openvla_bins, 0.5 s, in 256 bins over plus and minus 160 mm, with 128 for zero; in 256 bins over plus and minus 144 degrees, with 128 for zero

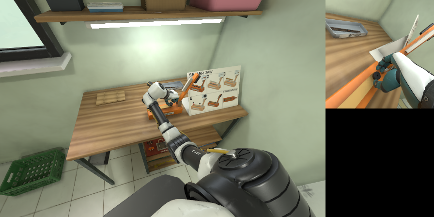R 58 -42 804, 9 61 79, 76 -55 34, 29, tips 14 24 124, 23 68 125, 6 69 125, -10 43 56, -22 42 51. Base. Head -34 45. Camera 1449, 2 -68 -73

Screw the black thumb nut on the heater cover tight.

129 129 129 129 94 92 81 129 127 128 128 129 128 128 128 128 128 127 134 128 126 132 128 128 128 128 128
